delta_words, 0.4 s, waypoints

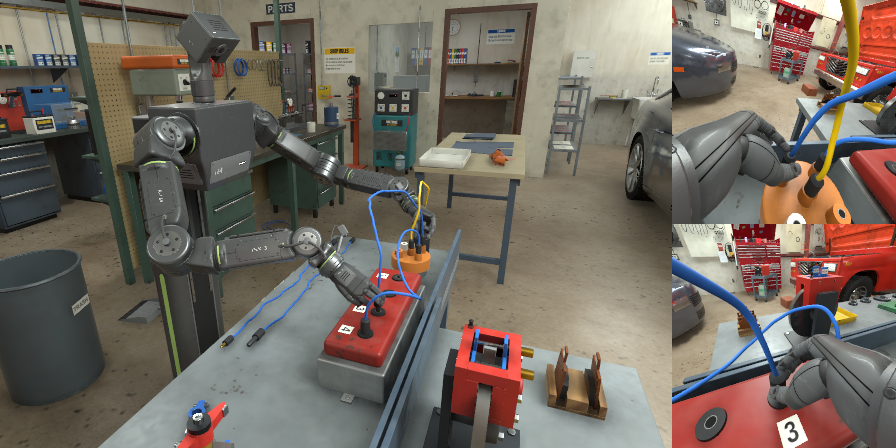R 84 491 842, 59 75 30, 46 0 -89, 14, tips 13 25 104, 20 52 105, 7 52 105, -9 36 47, -18 35 43. L 261 490 1213, -23 62 -75, -96 -1 29, 11, tips 15 -23 105, 14 -56 105, 5 -38 53, -9 -36 47, -18 -35 43. Base. Camera 647, -1 35 94, 100 2 0

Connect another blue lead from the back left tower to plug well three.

R right 1 down 20 tipaway 0 close 14t505539478i497481492m497479488r500500500l500500500 L left 1 up 15 near 2 tipaway 12 tipright 4 open 1t498501500i500499500m500501508r500503505l500502504 B500500500
